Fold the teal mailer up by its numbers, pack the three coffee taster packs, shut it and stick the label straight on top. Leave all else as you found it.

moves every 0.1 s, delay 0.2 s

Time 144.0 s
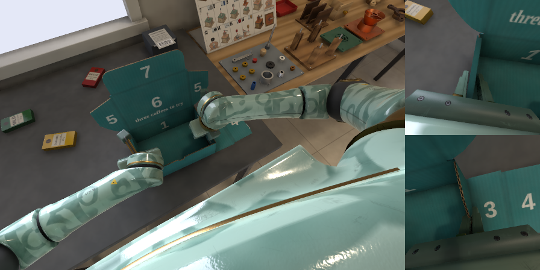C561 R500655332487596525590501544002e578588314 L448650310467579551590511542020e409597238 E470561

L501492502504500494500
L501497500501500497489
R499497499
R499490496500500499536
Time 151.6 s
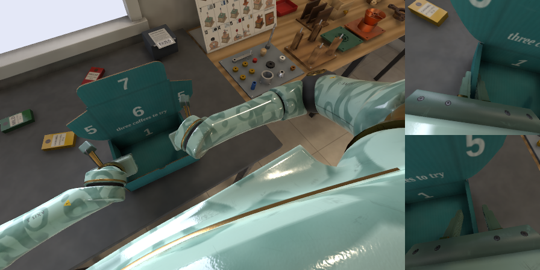C561 R487637325484585550589491544044e565585321 L434647304473578556590500543009e394591227 E470561

R507474506488485497500 L476492495500498500500
R507482515490480495500 L466492492500497500500
R508488521492475494505 L459492490500497500500e477480480
R510492524493473494500 L456493489500497500500e476477479
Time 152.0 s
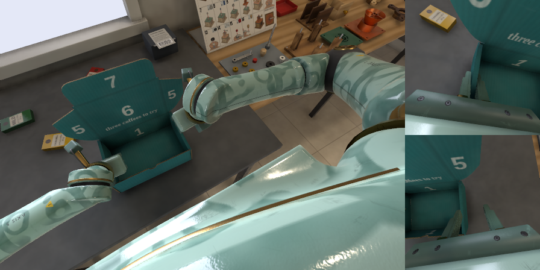C561 R490625327478593530578498562049e573574326 L424644302472579555589500545009e388587223 E470561

R509493524493474494503 L458494490500497500500
R505495515496483496500 L474496494
R502498505 L491498498
hold
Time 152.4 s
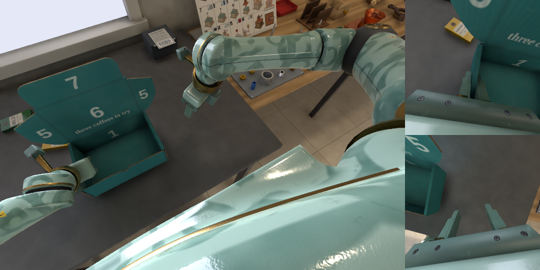C561 R493622336478597514552500585057e578566328 L408641298470579554588500548009e380579215 E470561

hold
hold
L500500500501500499500
hold
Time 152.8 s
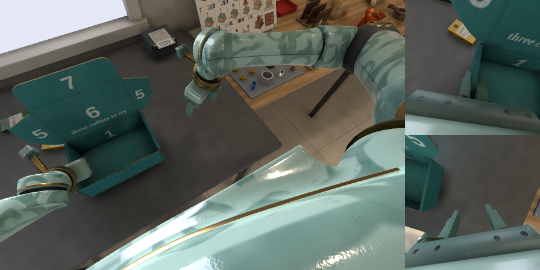C561 R494622336478597514552500586057e579566328 L408641298470579554587501548009e380579215 E470561

hold
hold
B501503494
B502509482
B504515469
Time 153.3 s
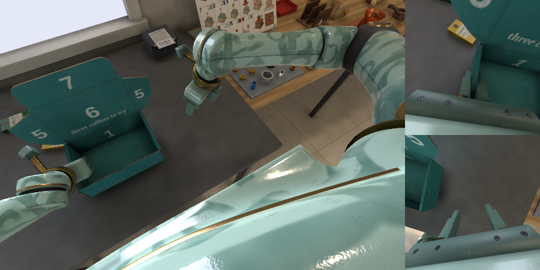C561 R494622336478597514552500586057e579566327 L408641299470579554587500548009e379579215 E470561

B505521458
B507526448
B508530439
B510533433
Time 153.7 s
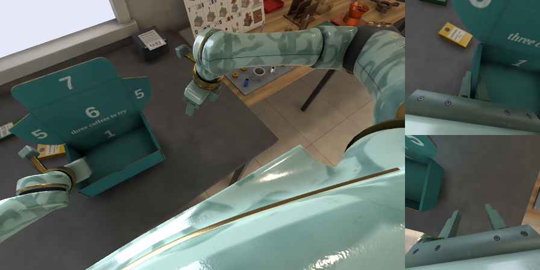C561 R494622336478597514552500586057e579566325 L408641298470579554587500548009e378579217 E470561

B511536428
B511537424
B511537424
B511536426
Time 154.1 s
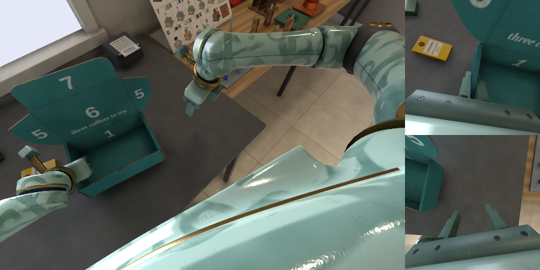C561 R494622336478597514552500585057e580566325 L408641299470579554587500548009e377579218 E470561

B510535429
B509532436
B508528444
B506523453
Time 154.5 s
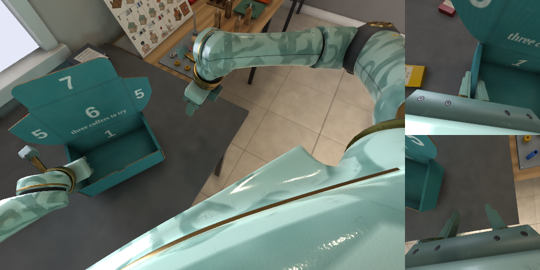C561 R494622336478597514552500585057e579566328 L408641299470579554587500548009e380579214 E470561

L501499500 B504518463
B503512476
B502506488
hold
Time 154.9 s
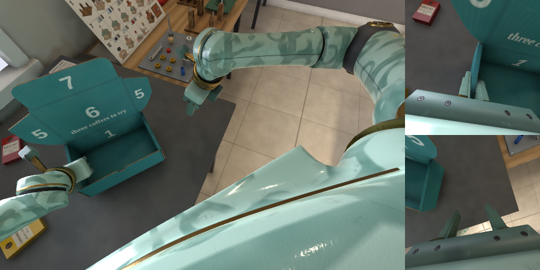C561 R494622336478597514552500585057e579566327 L408641299470579554587500548009e379579215 E470561

hold
hold
hold
hold
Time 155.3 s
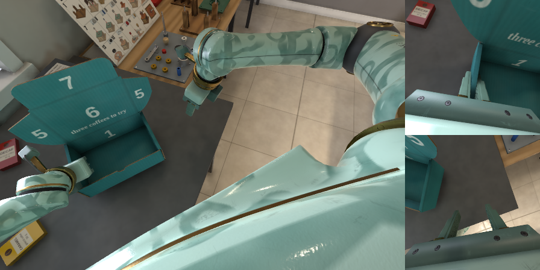C561 R494622336478597514552500585057e578566328 L408641298470579554587500548009e379579214 E470561

hold
hold
E511497
E536490
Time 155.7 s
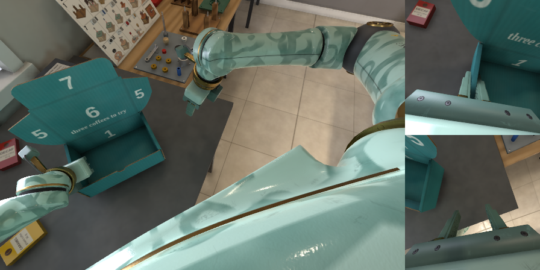C561 R494622336478597514552500585057e578566328 L408641298470579554587500548009e379579214 E470561

E569481
E602472
E625465
E635462
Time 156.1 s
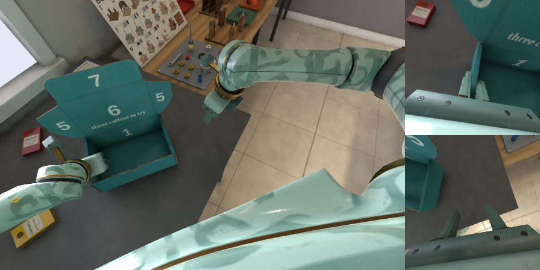C557 R519623333482597519571500571057e599568305 L426642317484579560596500526009e379580242 E484557

E629464
E610470
E577478
hold
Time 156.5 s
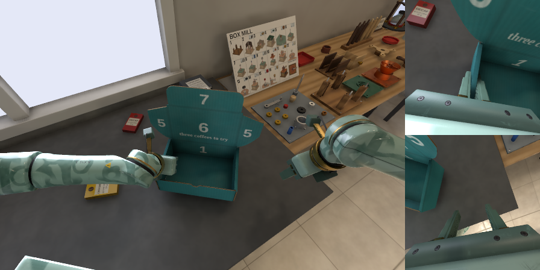C549 R570626305494597525597500523057e623571238 L483646340518579559596500471009e403583302 E516548

hold
hold
hold
hold
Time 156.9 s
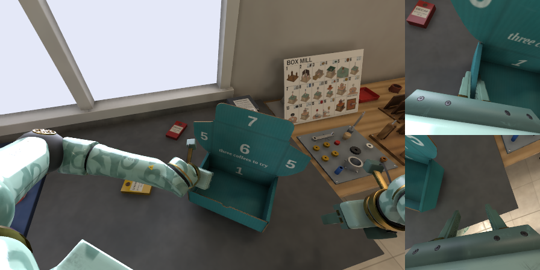C546 R581627293498597526600500508057e624572220 L500647341526579556591500458009e415584314 E525546

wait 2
L502511501
L505520502
L504514501
L501502499500500500514
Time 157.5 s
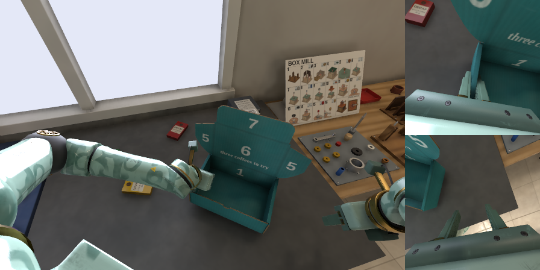C546 R581627293498597526600500508057e624572219 L501651341526579556591500458009e417586314 E525546

L499497499
L499493499499500501521
L497477492493500503500
L493461484487501506504e494477512
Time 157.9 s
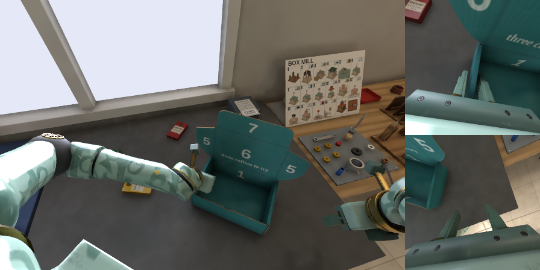C546 R581627293498597526600500508057e624572220 L501651341526579556591500458044e417586314 E525546

L484461483486507509500e488469513
L475470486487515511507
L464484491489526513500
L455494495490535514509
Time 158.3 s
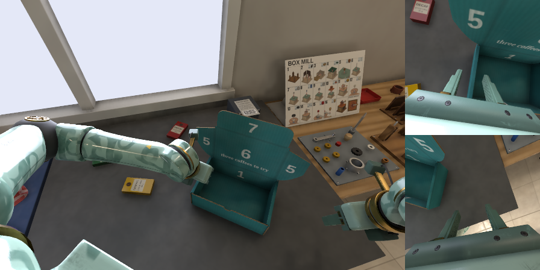C546 R581627293498597526600500508057e623572220 L494636335520590538585503447055e411575318 E525546

L450499497491539514500
L449500497491540514509
L449500498491540515500
L449501499492539514510
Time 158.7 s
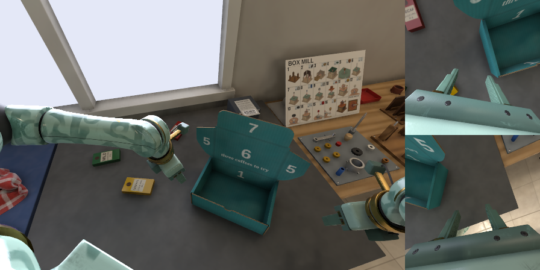C546 R581627293498597526600500508057e624572219 L474635334515598515543507410073e396563313 E525546

L451507498493533512500
L454514498495525509505
L458523498497514506500
L464527498
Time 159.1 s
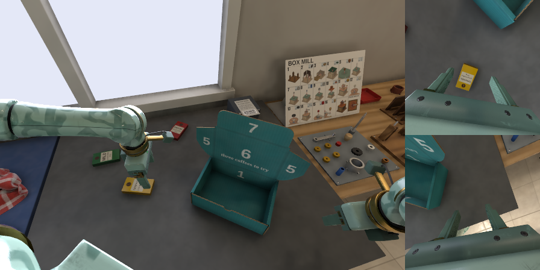C546 R581627293498597526600500508057e624572219 L453638334502600501494501400088e388558308 E525546

L478518499
hold
L500500500
hold
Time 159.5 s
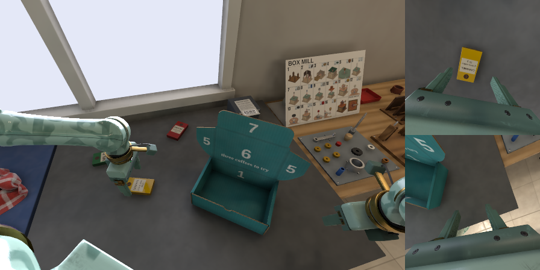C546 R581627293498597526600500508057e624572219 L443645333500600500490500401088e385558304 E525546

hold
hold
L500512503500500500496
L500524507500501500491
L500525506
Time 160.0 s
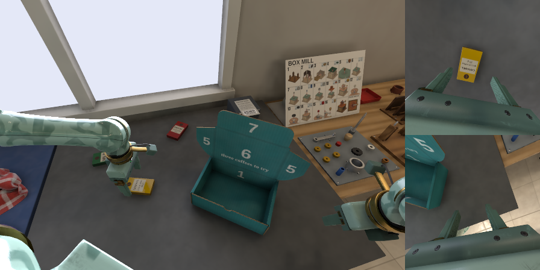C546 R581627293498597526600500508057e624572220 L444646334500600500490500400087e386559305 E525546

L500520504500500500496
L500516501
L500513500
L499508500
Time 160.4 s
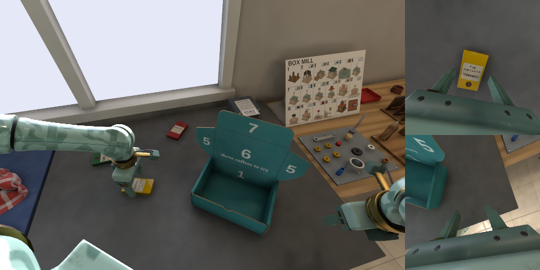C546 R581627293498597526600500508057e624572219 L444656336500600500490500401075e389564307 E525546

hold
hold
L500499500501500500478
hold
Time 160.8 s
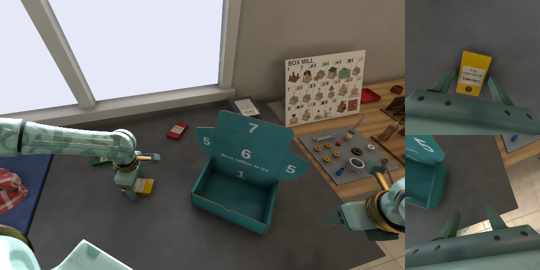C546 R581627293498597526600500508057e624572219 L444659336500600500490500401075e390565307 E525546

hold
hold
L500498499
L500487499
L501476500
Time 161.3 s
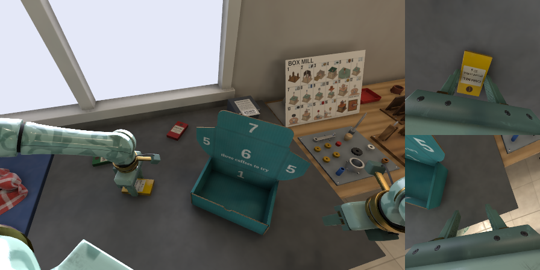C546 R581627293498597526600500508057e624572219 L444659336500600501490501401054e390564307 E525546

L500472500
L500473499
L500483500
hold
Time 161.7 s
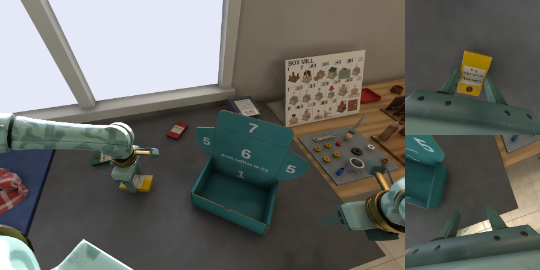C546 R581627293498597526600500508057e624572219 L444651336500600501490501401054e387561306 E525546

L500500500499500500500
L500500499
hold
hold
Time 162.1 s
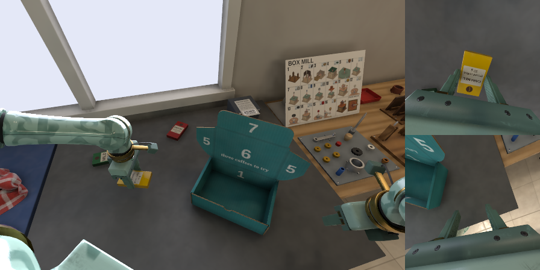C546 R581627293498597526600500508057e624572219 L444647336500600500490500401054e386559305 E525546

hold
hold
L519484497
L538469494500498500500
L549470492500491500500e522501522
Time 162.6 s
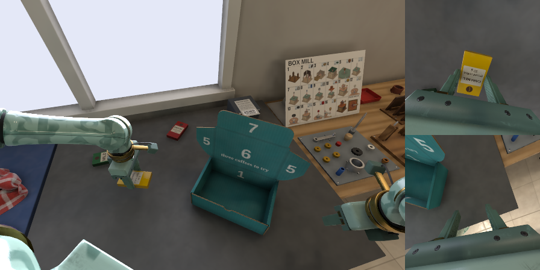C546 R581627293498597526600500508057e624572219 L444646336500600500490500401054e386559305 E525546

L553479491500484500500
L557489490500476500500
L559497490500469499500
L560500490500467499500
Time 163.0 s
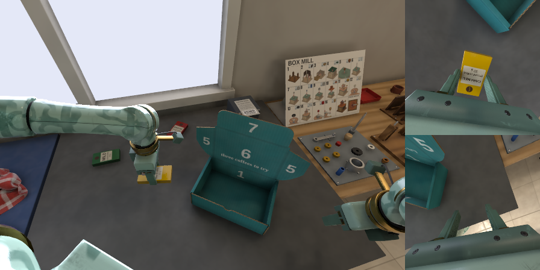C546 R581627293498597526600500508057e624572219 L469635331500600500512500401054e400561317 E525546

L561499490500467499500
L561499490500466499500
L560500489500466500500
L560499489500467499500
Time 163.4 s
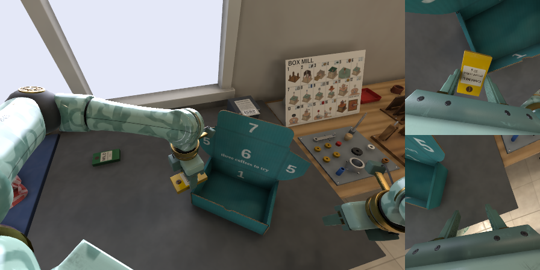C546 R581627293498597526600500508057e624572219 L492635327500600500553500415054e418565324 E525546

L559500491500469499500
L555505494500476499500
L550512496501485499500
L540521499501493499500
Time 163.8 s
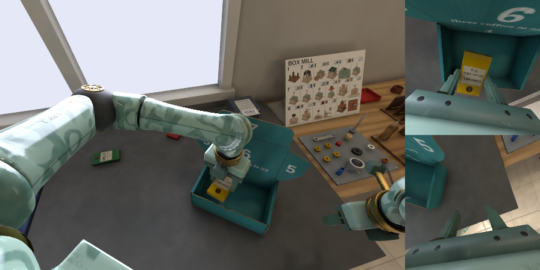C546 R581627293498597526600500508057e623572220 L521636323499600500587500452054e450568328 E525546

L528529500
L514536501
L503538501
L498533501
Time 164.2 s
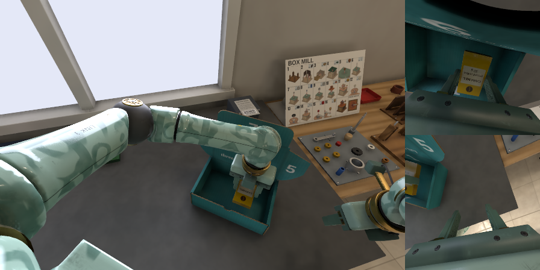C546 R581627293498597526600500508057e623572219 L534647322499600500590500457054e464575322 E525546

L498524500
L498513500
L498504501500500500512
hold
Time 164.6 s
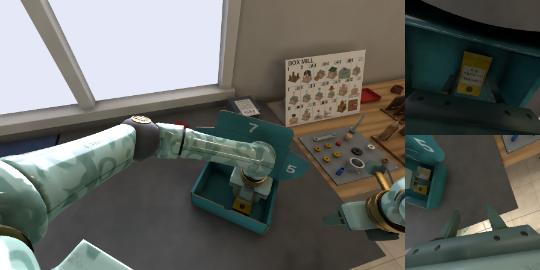C546 R581627293498597526600500508057e623572219 L534658322500600500590500457054e465581319 E525546

hold
hold
L500496499
L500476499
L499456500
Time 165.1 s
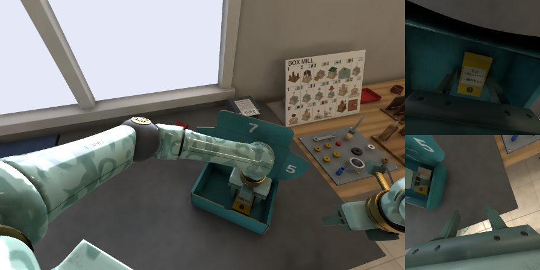C546 R581627293498597526600500508057e624572219 L534658322500600500590500457066e465581319 E525546

L492452500
L482457500
L466470502500501500500
L452482505500504500503
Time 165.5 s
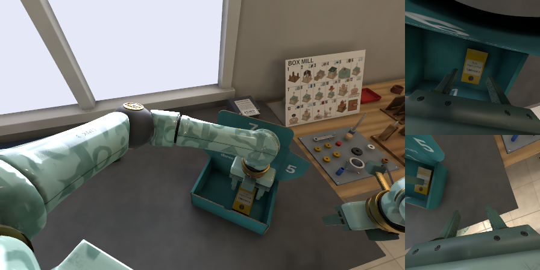C546 R581627293498597526600500508057e623572219 L532644322500600500590500457066e461573324 E525546

L442492513499508501500
L438497520499512501505
L437499523499514501500
L437500524500515501500
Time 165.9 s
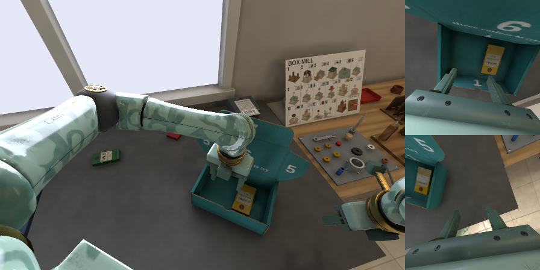C546 R581627293498597526600500508057e624572219 L514635325501600501587500451069e442567328 E525546

L437500525500515501500
L437500524500515501506
L437500524500514500500
L438499524500514500500
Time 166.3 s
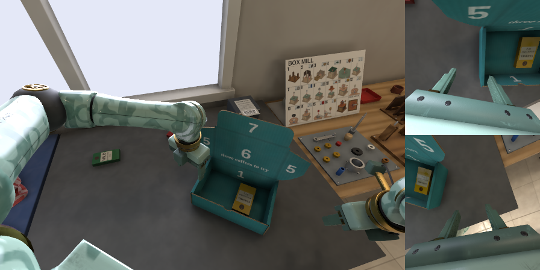C546 R581627293498597526600500508057e624572219 L487634336500600500575500433072e417564324 E525546

L438499524500515501500
L438500524500515501505
L438500524500515501500
L438499524500515501503
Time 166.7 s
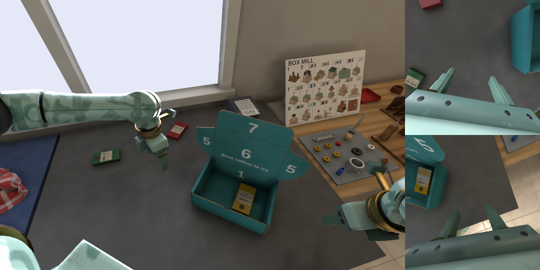C546 R581627293498597526600500508057e624572219 L457635349501600500556500417083e394559313 E525546

L438499524500515501500
L439500524501514500500
L443506522501512500500
L449513520500510501500
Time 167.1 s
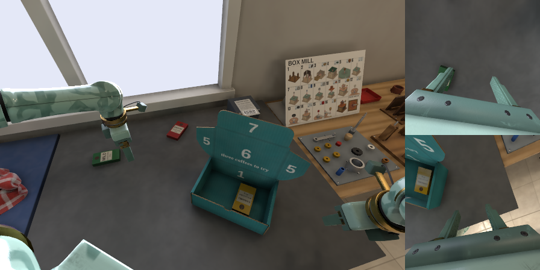C546 R581627293498597526600500508057e624572219 L430635360500600500537499407086e386555306 E525546

L457522517500506501500
L466528513
L481519507
L494506502
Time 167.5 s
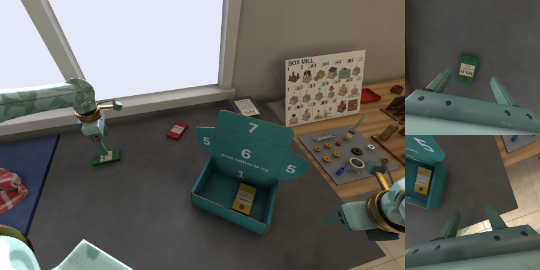C546 R581627293498597526600500508057e624572219 L409642368501600499526499403086e387558306 E525546

hold
hold
hold
hold
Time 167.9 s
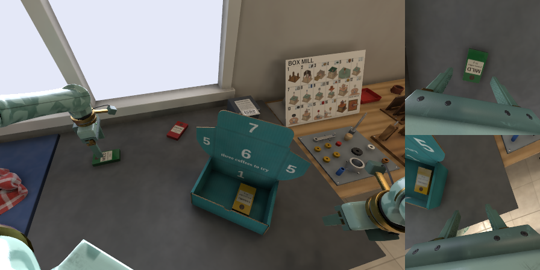C546 R581627293498597526600500508057e624572220 L406645370500600500526500403086e387559307 E525546

L501500500
hold
L500502499500500500497
L499512497
L499522495500500500495
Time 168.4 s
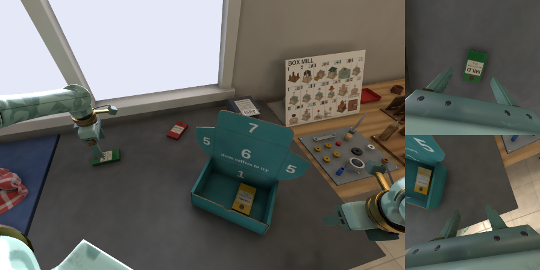C546 R581627293498597526600500508057e624572219 L406645370500600500526500403086e388559307 E525546

L499524496e506507503
L500521497500500500496
L500516499
L500513499
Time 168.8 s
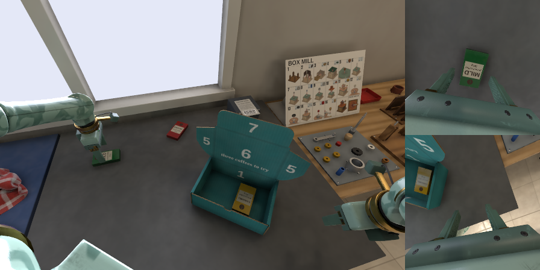C546 R581627293498597526600500508057e624572219 L406654368500600500526500403074e390563308 E525546

L500507500
hold
L500500499
L500500499501500500478
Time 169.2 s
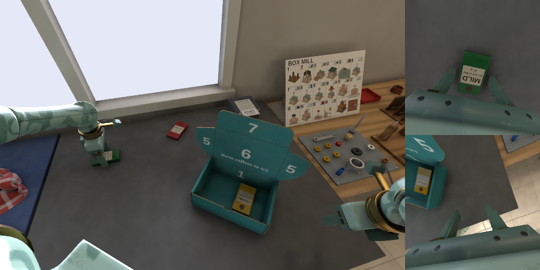C546 R581627293498597526600500508057e624572219 L406659368500600500526500403074e392565308 E525546

hold
L500499500500500500500
hold
L500497500
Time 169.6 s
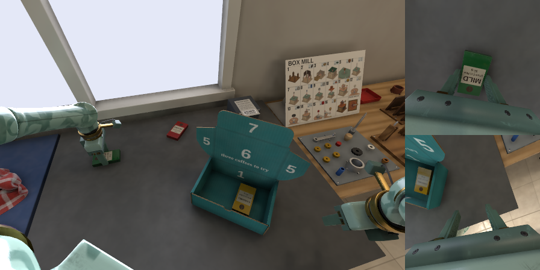C546 R581627293498597526600500508057e624572219 L406659368500600500526500403054e391565308 E525546

L500487500
L500476500
L500471499
L500473499
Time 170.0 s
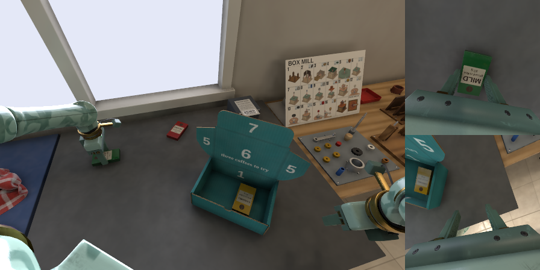C546 R581627293498597526600500508057e624572219 L406656368500600500526500403054e389562307 E525546

L500484499
L500494500
hold
hold
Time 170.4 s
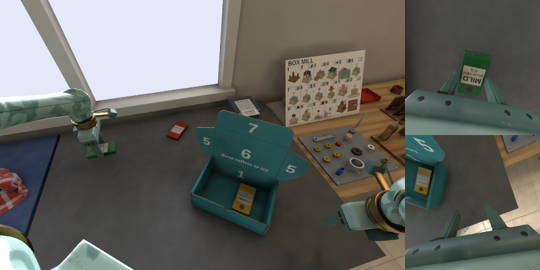C546 R581627293498597526600500508057e624572220 L406647368500600500525500403054e387559306 E525546

hold
L520483492
L541467485500499500500
L552469481500494500500
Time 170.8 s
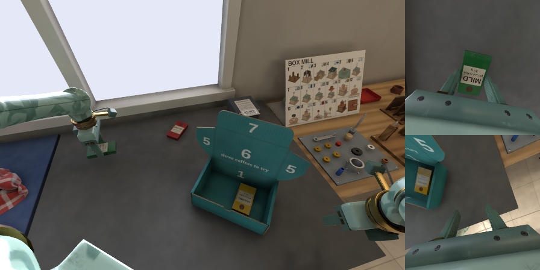C546 R581627293498597526600500508057e624572219 L409644367500600500525500403054e386557305 E525546

L556481479500489500500
L560491478500486499500
L563497477499483499500e516505516
L564500476499482499500
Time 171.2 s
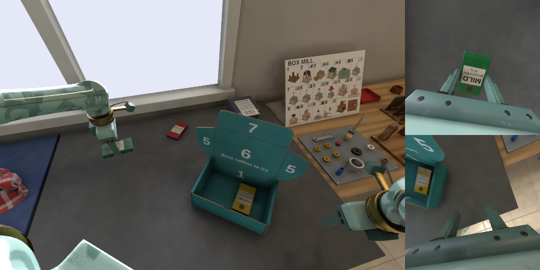C546 R581627293498597526600500508057e624572219 L432635358500600501539501408054e386556306 E525546

L564499476500482500500
L564500476500482500500
L564500477500482499500
L563499477500481499500
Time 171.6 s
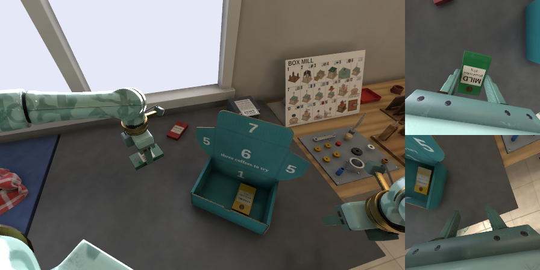C546 R581627293498597526600500508057e624572220 L460635347499600500562501422054e398560315 E525546

L563499476500481499500
L563500476500482499500
L562500477500482499500
L560503481499484500500
